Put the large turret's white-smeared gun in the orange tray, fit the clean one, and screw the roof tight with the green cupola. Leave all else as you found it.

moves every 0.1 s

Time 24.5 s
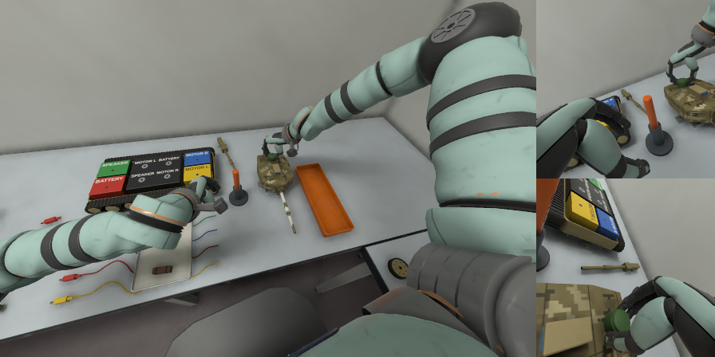C552 R508615369499600501416498555026t513517604i517556605m503555605e564516324 L473599314539589523539507408046t512490604i518431605m503431605e395579261 E478543

R501499498499489499500
R501499498500489500500i500493498
R500498498500486500500
R499498498500470500500t500512498i500491498e501516506
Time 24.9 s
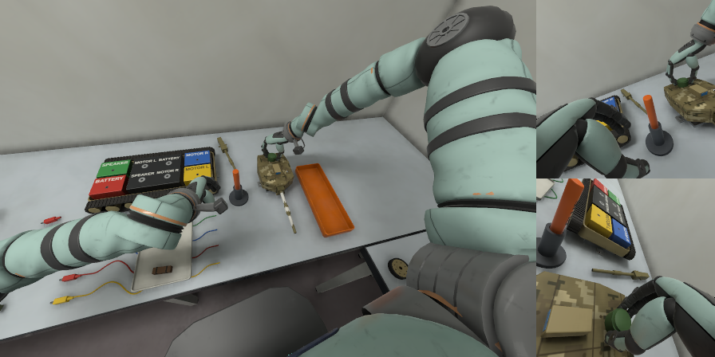C552 R509615368500600500407500538026t513518604i517557606m503556605e564517324 L473599314540589523539507408046t512490604i518431605m503431605e395579261 E478543

R499498498501454500500t500510498i500492498e505531510 Le500500500
R500498499501447500500t501512498e500540512
R501499499500447500500t501514497
R501499499500455500500t500515496i500492497m500496498
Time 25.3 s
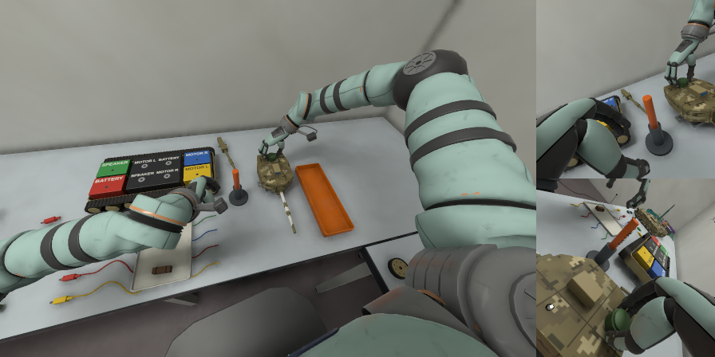C552 R508615368500600500404500473026t513518605i518556605m503556605e563531328 L473599314539589523539507408046t512490604i518431605m503431605e395579261 E478543

R500498499500465500500i499490497m500495498
R500498498500475500500i499489497
R499498498500484500500m501494498
Rt499511498i500491498m501495499
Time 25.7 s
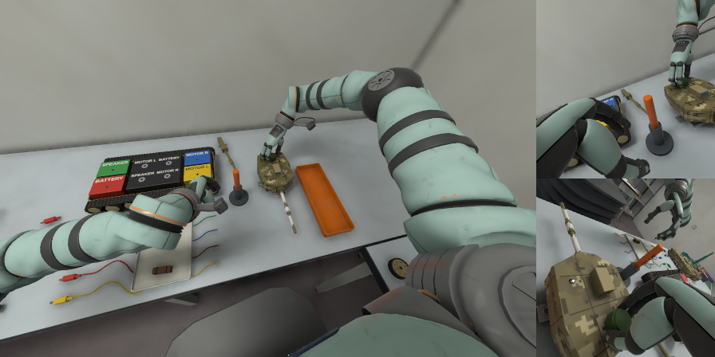C552 R509615368500600499428499430025t513519604i517557605m503556605e555537330 L473599314540589523539507408046t512490604i518431605m503431605e395579261 E478543

R500498499501498500500t499509498i500493498m500496499
Rm500496499
Rt499510498i499492498
R500499499500501500500t499508499i500493499m500497499
